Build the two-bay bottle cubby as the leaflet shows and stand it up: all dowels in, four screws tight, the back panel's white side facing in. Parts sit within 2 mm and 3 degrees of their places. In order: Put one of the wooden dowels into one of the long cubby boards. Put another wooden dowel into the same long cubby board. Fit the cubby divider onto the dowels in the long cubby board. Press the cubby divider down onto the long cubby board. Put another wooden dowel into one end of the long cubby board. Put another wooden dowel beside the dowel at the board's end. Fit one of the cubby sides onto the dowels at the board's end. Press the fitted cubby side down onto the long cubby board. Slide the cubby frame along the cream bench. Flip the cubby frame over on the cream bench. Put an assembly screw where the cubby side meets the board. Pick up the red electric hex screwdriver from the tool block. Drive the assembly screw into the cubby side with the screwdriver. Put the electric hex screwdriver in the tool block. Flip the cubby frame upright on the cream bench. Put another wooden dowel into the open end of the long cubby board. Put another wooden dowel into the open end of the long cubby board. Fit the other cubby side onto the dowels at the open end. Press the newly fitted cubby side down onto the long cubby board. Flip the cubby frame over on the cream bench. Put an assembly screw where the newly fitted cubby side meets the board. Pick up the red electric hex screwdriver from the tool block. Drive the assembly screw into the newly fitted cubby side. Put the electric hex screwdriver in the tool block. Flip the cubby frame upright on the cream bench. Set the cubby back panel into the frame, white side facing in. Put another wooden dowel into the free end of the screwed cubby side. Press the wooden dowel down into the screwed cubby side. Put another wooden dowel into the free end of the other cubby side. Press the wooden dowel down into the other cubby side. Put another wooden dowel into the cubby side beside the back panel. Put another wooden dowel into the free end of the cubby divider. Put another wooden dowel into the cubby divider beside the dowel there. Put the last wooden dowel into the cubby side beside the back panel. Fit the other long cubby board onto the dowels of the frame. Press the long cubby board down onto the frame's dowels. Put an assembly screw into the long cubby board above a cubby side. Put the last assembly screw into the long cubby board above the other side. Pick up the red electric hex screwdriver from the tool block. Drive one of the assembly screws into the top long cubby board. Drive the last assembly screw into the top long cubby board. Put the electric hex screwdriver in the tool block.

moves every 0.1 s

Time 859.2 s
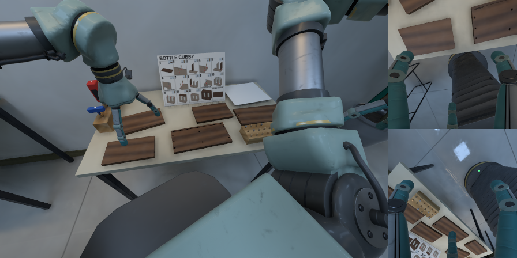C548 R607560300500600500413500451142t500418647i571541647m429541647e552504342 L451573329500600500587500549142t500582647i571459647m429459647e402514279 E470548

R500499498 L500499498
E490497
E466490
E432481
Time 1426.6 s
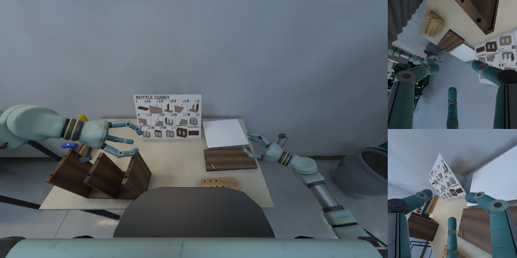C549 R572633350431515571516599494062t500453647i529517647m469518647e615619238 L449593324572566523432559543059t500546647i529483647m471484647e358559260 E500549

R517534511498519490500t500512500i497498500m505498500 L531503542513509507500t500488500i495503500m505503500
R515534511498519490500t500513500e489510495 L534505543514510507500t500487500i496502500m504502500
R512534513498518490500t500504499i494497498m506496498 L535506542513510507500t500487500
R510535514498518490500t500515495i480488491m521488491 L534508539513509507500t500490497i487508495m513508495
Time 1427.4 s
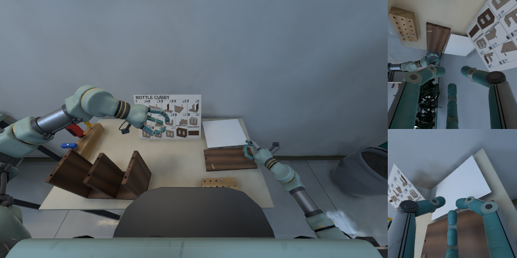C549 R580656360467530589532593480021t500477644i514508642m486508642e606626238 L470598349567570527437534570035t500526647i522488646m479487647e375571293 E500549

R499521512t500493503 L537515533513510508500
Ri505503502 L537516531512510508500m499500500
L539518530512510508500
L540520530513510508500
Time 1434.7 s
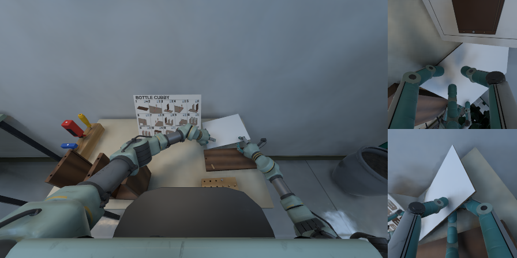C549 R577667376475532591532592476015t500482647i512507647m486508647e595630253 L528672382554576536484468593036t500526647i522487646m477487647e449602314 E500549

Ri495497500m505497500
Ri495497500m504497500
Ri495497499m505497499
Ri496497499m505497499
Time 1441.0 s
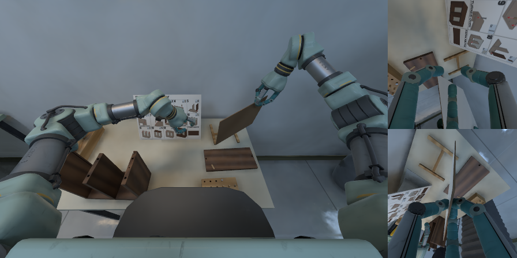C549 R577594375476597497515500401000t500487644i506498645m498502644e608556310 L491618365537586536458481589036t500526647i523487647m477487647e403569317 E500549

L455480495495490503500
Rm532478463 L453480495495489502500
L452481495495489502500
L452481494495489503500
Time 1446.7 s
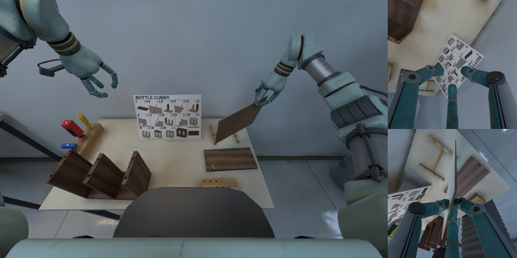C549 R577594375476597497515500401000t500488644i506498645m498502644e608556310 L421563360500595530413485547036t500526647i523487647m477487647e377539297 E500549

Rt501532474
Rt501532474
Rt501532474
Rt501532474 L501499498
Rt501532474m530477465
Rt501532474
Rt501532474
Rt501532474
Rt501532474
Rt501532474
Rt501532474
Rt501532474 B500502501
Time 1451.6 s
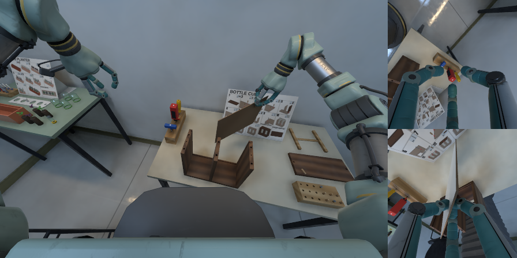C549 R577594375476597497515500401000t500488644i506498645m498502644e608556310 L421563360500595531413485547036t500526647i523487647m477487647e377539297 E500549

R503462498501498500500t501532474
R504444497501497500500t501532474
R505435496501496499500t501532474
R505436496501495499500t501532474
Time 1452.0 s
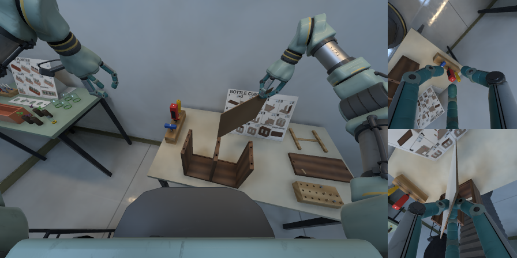C549 R578580375476597497517501402000t500488644i506498645m498502644e608546311 L421563360500595531413485547036t500526647i523487647m477487647e377539297 E500549

R507441496501493499500t501532474
R509444495502491498500t501532474e486448499
R511444494502489498500t501532474
R511445493503487497500t501532474
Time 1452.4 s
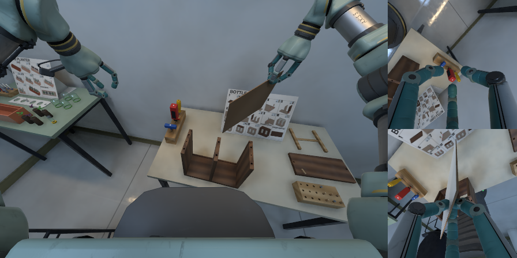C549 R581562374479598496526502404000t500488644i506498645m498502644e605530310 L421563360500595531413485547036t500526647i523487647m477487647e377539297 E500549

R512448492503484497500t501532474
R511452491503481496500t501532474
R509456490503478495500t501532474
R507462489503476495500t501532474
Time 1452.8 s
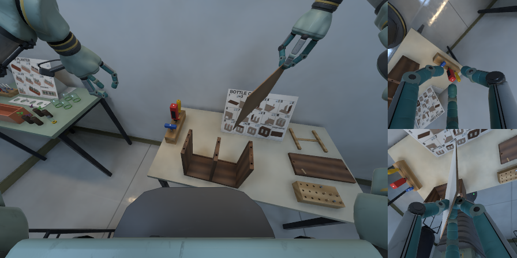C549 R584547372483599496544504410000t500488644i506498645m498502644e599516309 L421563360500595531413485547036t500526647i523487647m477487647e377539297 E500549

R505468489503475495500t501532474
R502475489502474495500t501532474
R499480488502473494500t501532474
R495484488502471494500t501532474
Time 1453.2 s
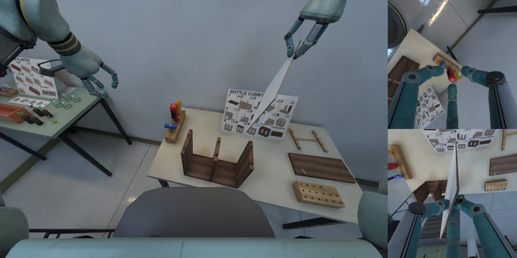C549 R586538369491599495567503426000t500488644i506498645m498502644e595507307 L421563360500595531413485547036t500526647i523487647m477487647e377539297 E500549

R492488487501471494500t501532474
R488491487500471494500t501532474
R485495487499471494500t501532474
R482497488499472495500t501532474
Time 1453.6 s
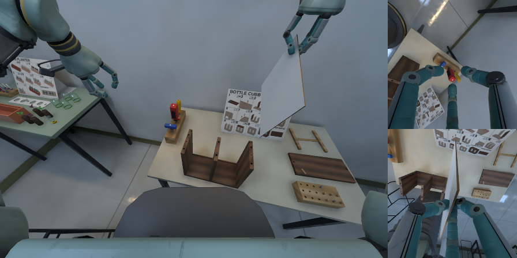C549 R583535366499600494587498451000t500488644i506498645m498502644e594503304 L421563360500595531413485547036t500526647i523487647m477487647e377539297 E500549

R480500488499473495500t501532474
R476502488498473495500t501532474
R472504488497472495500t501532474
R468506488497471495500t501532474
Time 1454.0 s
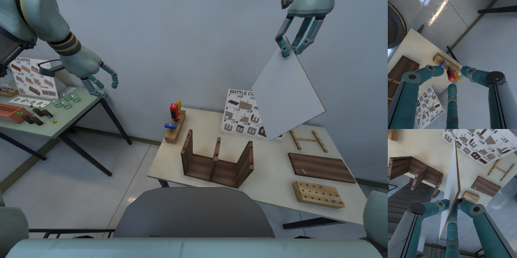C549 R576536363507600494597492479000t500488644i506498645m497502644e593501303 L421563360500595531413485547036t500526647i523487647m477487647e377539297 E500549

R464508488496470495500t501532474
R462509488496471495500t501532474
R461510489495473495500t501532474
R459511489495474495500t501532474
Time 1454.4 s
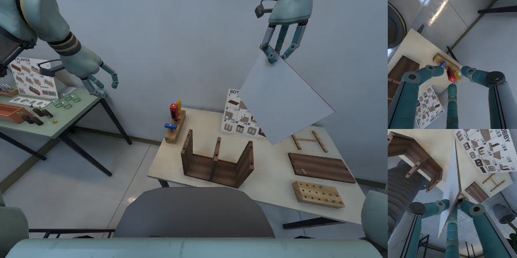C549 R565539360515599493598486511000t500488644i506498645m497502644e590500304 L421563360500595531413485547036t500526647i523487647m477487647e377539297 E500549

R457512489495474495500t501532474
R454513489494474495500t501532474
R451514489494475496500t501532474
R449514489493476496500t501532474
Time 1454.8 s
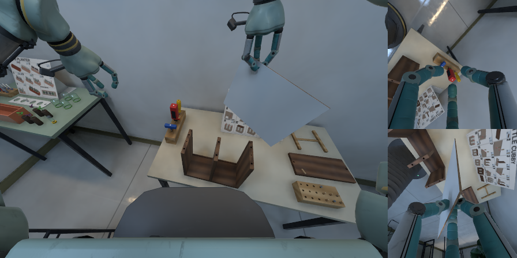C549 R551543357523597492591482539000t500488643i506498645m497502644e582499308 L421563360500595531413485547036t500526647i523487647m477487647e377539297 E500549

R450514490494477496500t501532474
R453514491494479496500t501532474e460506514
R455514491494481496500t501532474e460508513
R456514492494483497500t501532474
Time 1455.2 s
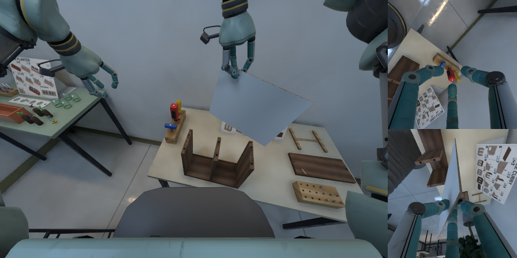C549 R535548355529595492578482560000t500488643i506498645m497502644e570500312 L421563360500595531413485547036t500526647i523487647m477487647e378539297 E500549

R456513492494484497500t501532474
R456514492494484497500t501532474
R457514492495485497500t501532474
R461515493495487498500t501532474
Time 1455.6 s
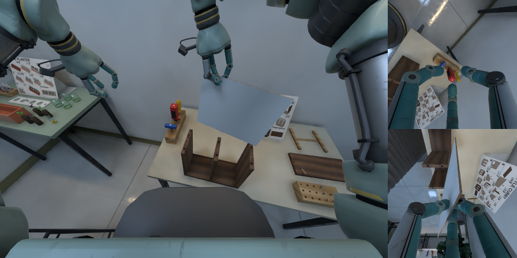C549 R521553353533594491565484574000t500488643i506498645m497502644e557502314 L421563360500595531413485547036t500526647i523487647m477487647e378539297 E500549

R468513494497490498500t501532474
R481509496498494499500t501532474
R491504497t501532474
Rt501532474
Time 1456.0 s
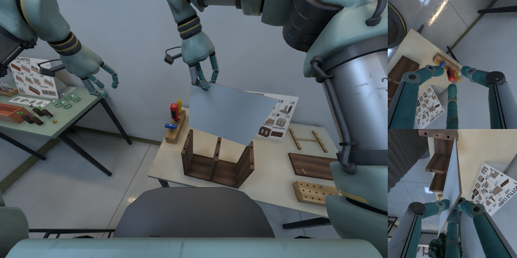C549 R513557352536593492558485580000t500488643i506498645m497502644e550504315 L422563360501595531413485547036t500526647i523487647m477487647e378539297 E500549

R501499498t501532474
Rt501532474
Rt501532474
Rt501532474
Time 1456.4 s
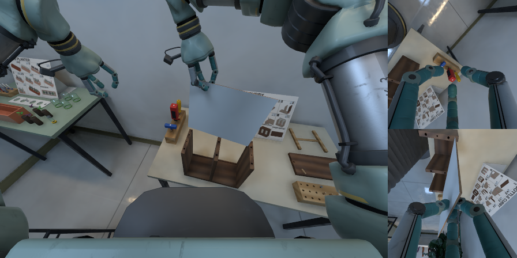C549 R513557352535593492558485580000t500488643i506498645m497502644e550504316 L421563360500595531413485547036t500526647i523487647m477487647e378539297 E500549

Rt501532474
R503499497t501532474
Rt501532474
Rt501532474
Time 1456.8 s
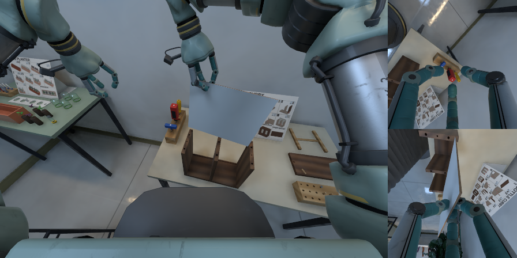C549 R513557352535593492558485580000t500488643i506498645m497502644e550504316 L421563360501595531413485547036t500526647i523487647m477487647e378539297 E500549

Rt501532474
Rt501532474m530478467
Rt501532474
Rt501532474
R502499498500499499500t501532474
R502501498500497498500t501532474
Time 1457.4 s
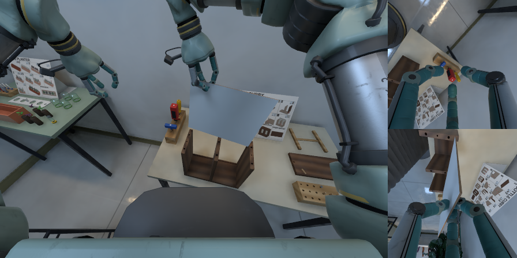C549 R513557352535593492558485580000t500488643i506498645m497502644e550504316 L421563360500595531413485547036t500526647i523487647m477487647e378539297 E500549

R502503499501494497500t501532474
R501505499501492496500t501532474
R501506499501491495500t501532474
R501508499501492495500t501532474
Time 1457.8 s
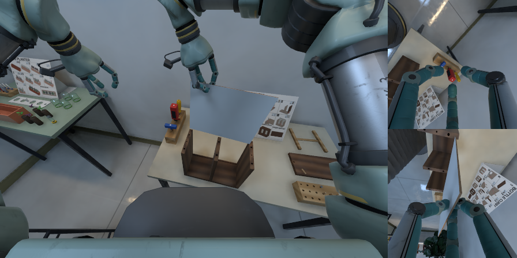C549 R513558352539592495552482584000t500488643i506498645m497502644e549504316 L421563360500595531413485547036t500526647i523487647m477487647e378539297 E500549

R501510499501494496500t501532474
R501509498501497498500t501532474
Rt501532474
Rt501532474
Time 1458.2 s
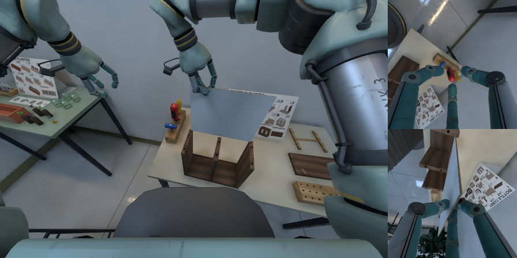C549 R513561353542591498547480586000t500488643i506498645m497502644e549505316 L421563360500595531413485547036t500526647i523487647m477487647e378539297 E500549

Rt501532474
Rt501532474
Rt501532474
Rt501532474
Rt501532474
Rt501532474
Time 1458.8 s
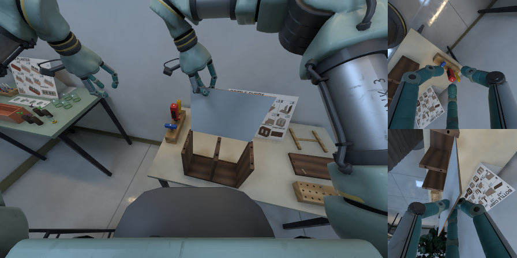C549 R513562353542591498547480586000t500488643i506498645m497502644e549505316 L421563360500595531413485547036t500526647i523487647m477487647e378539297 E500549

R502499499t501532474
R503500500t501532474
Rt501532474
Rt501532474
Rt501532474
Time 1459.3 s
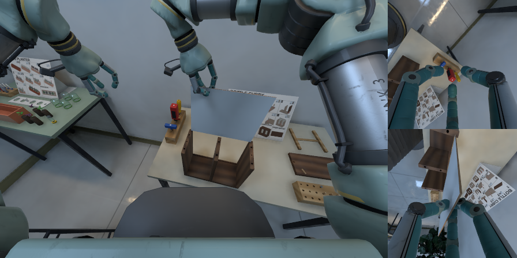C549 R514562353542591498547480586000t500488643i506498645m497502644e549506316 L421563360500595531413485547036t500526647i523487647m477487647e378539297 E500549

Rt501532474
Rt501532474
Rt501532474
Rt501532474
Rt501532474
Rt501532474
R501499498t501532474
R501500498t501532474
R501502498t501532474
R501503498t501532474
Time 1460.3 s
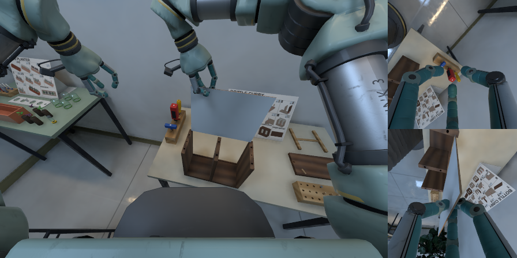C549 R514562353542591498547480586000t500488643i506498645m497502644e549506317 L421563360500595531413485547036t500526647i523487647m477487647e378539297 E500549

R502503498t501532474
R502503498t501532474
Rt501532474
Rt501532474
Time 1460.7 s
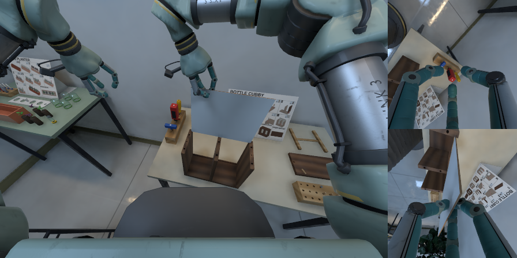C549 R514564353542591498547480586000t500488643i506498645m497502644e550507317 L421563360500595531413485547036t500526647i523487647m477487647e378539297 E500549

Rt501532474
Rt501532474
Rt501532474
Rt501532474
Rt501532474
R501503498t501532474
R500510498t501532474
R500516498500500499500t501532474e499516508
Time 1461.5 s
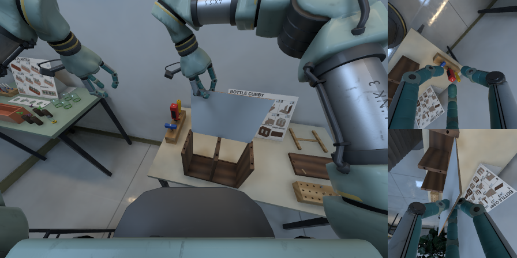C549 R514565353542591498547480586000t500488643i506498645m497502644e550507317 L421563360500595531413485547036t500526647i523487647m477487647e378539297 E500549

R500520498t501532474
R501527498t501532474
R501534498t501532474
R501541498t501532474
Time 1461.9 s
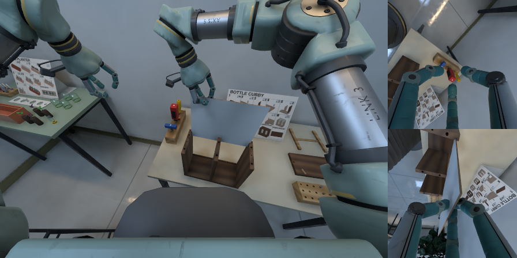C549 R513573353542591498547479586000t500488643i506498645m497502644e551514321 L421563360500595531413485547036t500526647i523487647m477487647e378539297 E500549

R501544497t501532474
R501546498t501532474
R501547498t501532474
R501548498t501532474e500538510
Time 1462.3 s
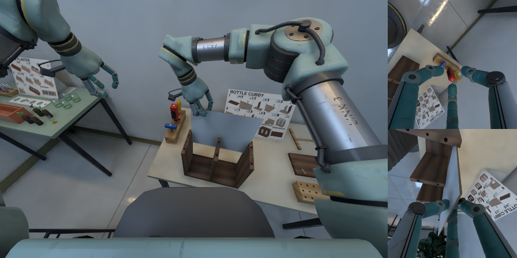C549 R513588353543590498547480586000t500488643i506498645m497502644e552524324 L421563360500595531413485547036t500526647i523487647m477487647e378539297 E500549

R501548498t501532474e501540509
R501548498t501532474
R501547498t500531476m535479458
R501546498t501531475m534480462
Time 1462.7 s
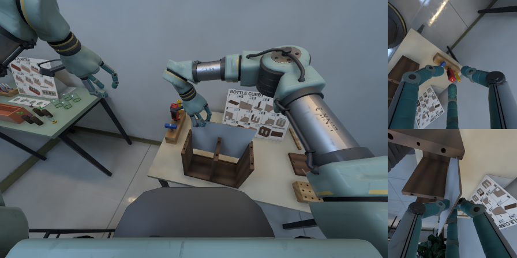C549 R513603353543590498547480586000t500488643i506498645m498502644e552535327 L421563360500595531413485547036t500526647i523487647m477487647e378539297 E500549

R501545498t500531476m535479458
R501539498m535479459
R501533498
R501525499
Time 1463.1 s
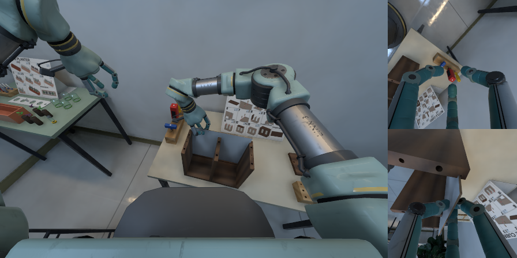C549 R513617353543590498547480586000t500488643i506499645m498502644e552545328 L421563360500595531413485547036t500526647i523487647m477487647e378539297 E500549

R501520498
R501513498501499500500
hold
hold
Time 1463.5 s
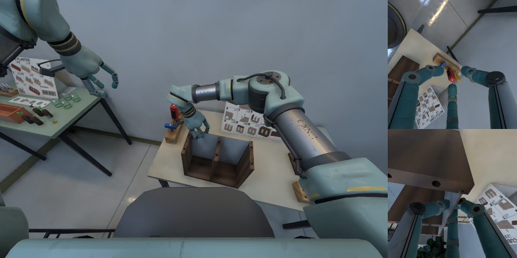C549 R513622353542591499547479586000t500488643i506499645m498502644e551548328 L421563360500595531413485547036t500526647i523487647m477487647e378539297 E500549

Rt501531475m533479462
Rt501531475
Rt501531475
Rt501527480i463483464m530481469
Rt500512493i482492488m514491489
R501499499t500499500i500500501m500500501
Rt500498500i501501500m499501500
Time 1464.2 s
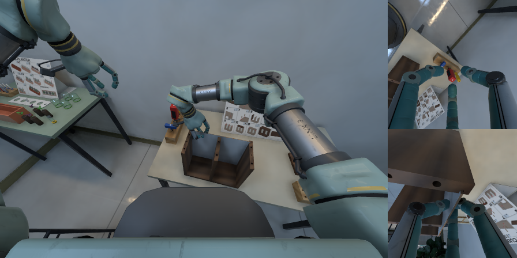C549 R513622353542591499547479586000t500487643i507500646m497504645e551548328 L421563360500595531413485547036t500526647i523487647m477487647e378539298 E500549

Rt500497500i502501499m498501499
Rt500497500i502501499m497501499
Rt500487502i513509500m486507501
Rt500485502i513510500m485507501
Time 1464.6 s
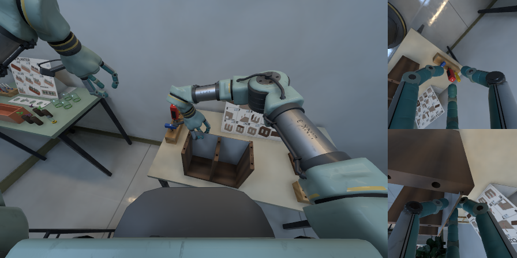C549 R513622353543590499546479586011t500482644i511502646m492506645e551548328 L421563360500595531413485547036t500526647i523487647m477487647e378539297 E500549

Rt500490502i510510500m487506501
Rt500498501
Rt500503501m496501501
Rt500504501
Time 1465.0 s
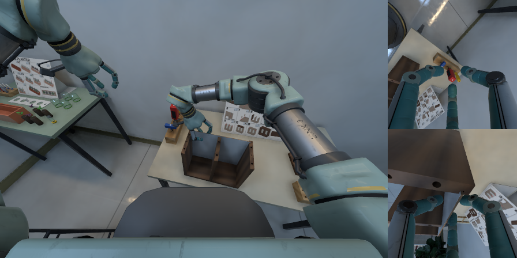C549 R513622353543590499546479586034t500473646i521512646m480512646e551548328 L421563360500595531413485547036t500526647i523487647m477487647e378539297 E500549

hold
R502492498t500501500
R502484498
R501474498e502486499
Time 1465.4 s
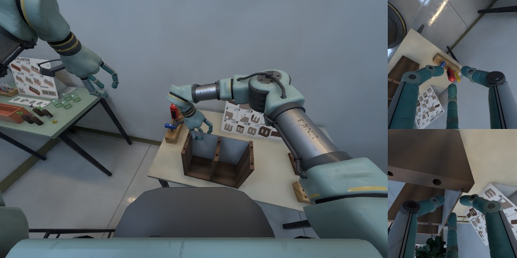C549 R513621353543590499546479586033t500475647i521512646m479512647e552547328 L421563360500595531413485547036t500526647i523487647m477487647e378539297 E500549

R501467499
R501466499
R501470499
R501479498
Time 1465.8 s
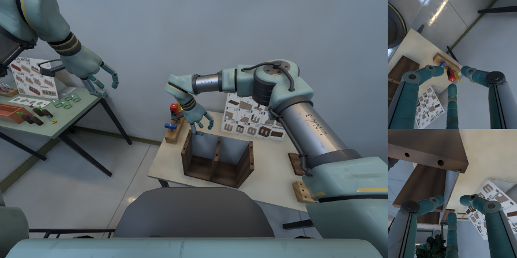C549 R513611353543590499546479586033t500475647i521512646m479512647e552541328 L421563360500595531413485547036t500526647i523487647m477487647e378539297 E500549

hold
hold
hold
hold
hold
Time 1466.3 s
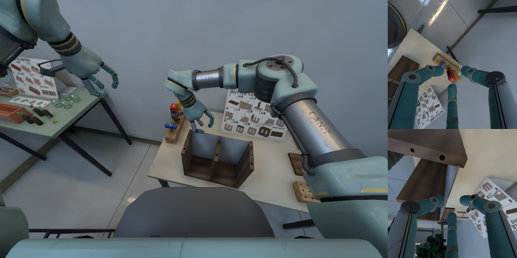C549 R513608352543590499546479586033t500475647i521512646m479512647e552539327 L421563360500595531413485547036t500526647i523487647m477487647e378539297 E500549

Rt500494502i505503502m495503502
Rt500477505i520512505m480512505
Rt500462504i537522504m463521504
Rt500455499i542525499m458525498
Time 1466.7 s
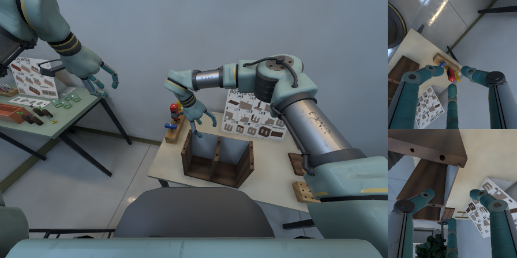C549 R513608352543590499546479586091t500446652i546527652m454527652e552538327 L421563360500595531413485547036t500526647i523487647m477487647e378539297 E500549

Rt500463495i532519495m468519495
hold
Ri507504497
hold
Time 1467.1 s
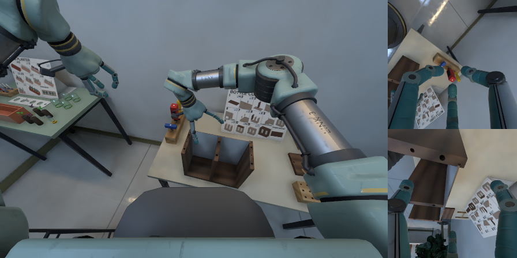C549 R513608352543590499546479586142t500417647i570541647m430541647e552539327 L421563360500595531413485547036t500526647i523487647m477487647e378539297 E500549

Rt500504500i499499500m501499500
R509494497500502501500t500514500i491494500m509495500
R518489496501503502500i490494500m510494500
R529485494502505503500t500510499i491495499m509495499
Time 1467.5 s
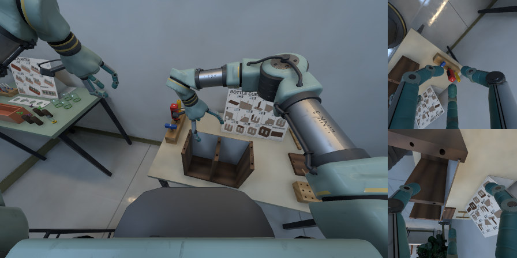C549 R516607352542591499548479585125t500430647i561535647m439536647e555538327 L421563360501595531413485547036t500526647i523487647m477487647e378539297 E500549

R536484493503506504500t500506499i491495499m508495499
R542485492503506504500t500505500i490494500m509495500
R545486491503507504500t500505500i489494500m510494500e550496493
R547487491503507504500t500506500i489494500m510494500e551499491
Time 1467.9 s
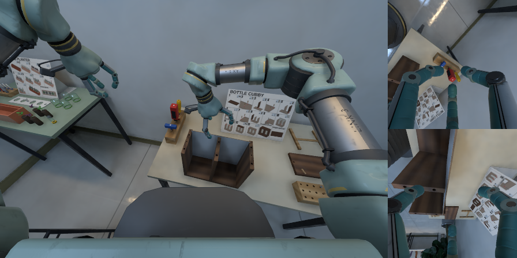C549 R528602350538593499555478581104t500437647i550529647m449529647e569535326 L421563360500595531413485547036t500526647i523487647m477487647e378539297 E500549

R550488490503508504500t500507500i489494500m510494500
R551489490503508504500t500508500i489494499m510494500
R552490490502508504500t500508500i490494495m510494497
R550492490502508504500t500508500i490494491m510494493
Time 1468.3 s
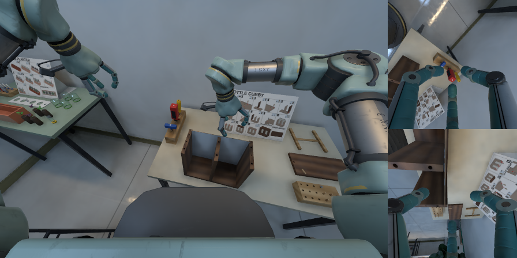C549 R544599347533594499562478575077t500446646i536521644m462522645e586534321 L421563360501595531413485547036t500526647i523487647m477487647e377539297 E500549

R549493491502508504500t500509500i488493487m510494489
R550494490503508504500t500510498i490494491m511494489
R554494490503509504500t500512493i490494495m510494492
R555496490503509505500t500512489i491495498m510495496e550507469
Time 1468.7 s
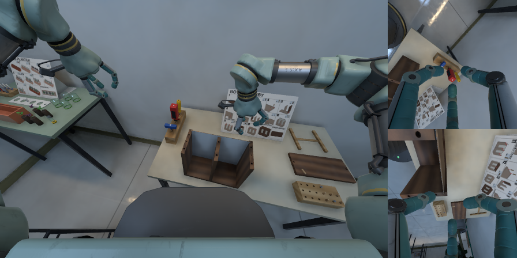C549 R559598344529596499570479569049t500460642i524514633m474515633e602534313 L421563360501595531413485547036t500526647i523487647m477487647e377539297 E500549

R555497490502509505500t500512488i495497499m508495498e548508467
R553498490502508505500t500511493i495497500m505497500e543508467
R552499490502508504500t500508497i496498500m504497500e540508466
R553501490502508504500t500506499m504498500
